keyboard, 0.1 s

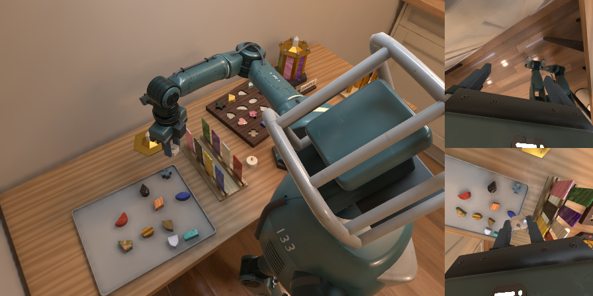R -141 734 583, -2 100 0, 47 1 88, 33. L -110 690 -55, 0 100 0, 10 0 99, 110. Base. Camera 922, 0 78 62, 100 0 0

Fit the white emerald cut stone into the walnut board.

R> d21 w17 q2 x31
